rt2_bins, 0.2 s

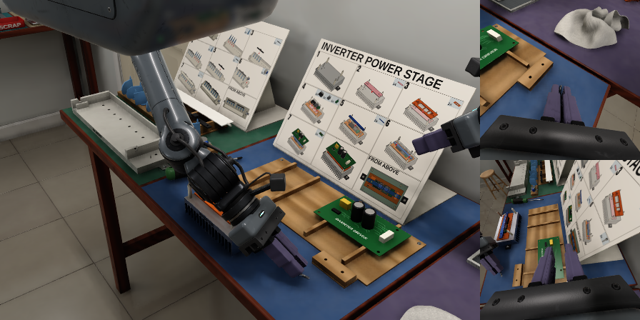R 462 -166 207, 12 76 -64, 99 -16 0, 22. L 208 -85 37, 22 -73 -64, -96 -29 0, 8. Base. Camera -281 -431 601, 62 60 -51, 70 -72 -1

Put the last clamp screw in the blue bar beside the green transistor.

0 128 128 128 128 128 128 197 128 131 149 126 142 141 254 128 128 128
